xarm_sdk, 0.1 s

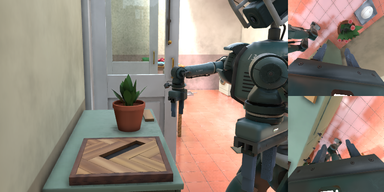R 255 -445 60, 0 0 -100, -70 -72 -1, 61. L 290 443 169, 0 0 -100, 84 55 0, 58. Base. Camera 554 912 433, -9 -98 -20, -100 9 0
right.set_servo_cartesian([254.7, -445.1, 60.0, -179.7, 0.0, -44.2])
right.set_gripper_position(473)
left.set_servo_cartesian([290.0, 442.9, 169.0, 180.0, 0.3, 123.3])
left.set_gripper_position(449)
base.move(0.0, 0.0, 0.0)

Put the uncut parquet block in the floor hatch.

right.set_servo_cartesian([265.1, -494.2, 59.0, -179.7, 0.0, -53.4])
left.set_servo_cartesian([290.1, 442.9, 168.9, 180.0, 0.3, 123.3])
base.move(0.0, -0.2, 0.0)
